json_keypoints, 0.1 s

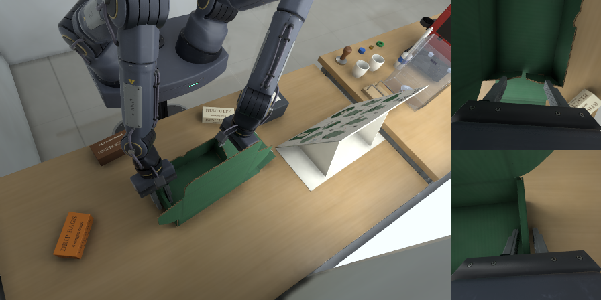R 495 -198 25, 46 4 -89, 10 -100 0, 25. L 465 39 82, 1 -13 -99, -99 -11 0, 74. Base. Camera 766 -285 817, -37 37 -85, 51 85 15
{"right": {"points": [439.7, -203.0, 131.4, 492.4, -175.1, 24.8, 496.8, -220.4, 24.8]}, "left": {"points": [463.1, 54.9, 200.6, 417.7, 33.8, 81.8, 511.3, 44.3, 81.5]}, "base": [0.0, 0.0, 0.000]}

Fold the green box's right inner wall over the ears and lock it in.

{"right": {"points": [447.3, -201.6, 157.1, 491.7, -174.1, 46.7, 496.1, -219.4, 46.5]}, "left": {"points": [460.4, 55.4, 192.3, 414.4, 35.5, 73.2, 509.7, 45.9, 73.2]}}
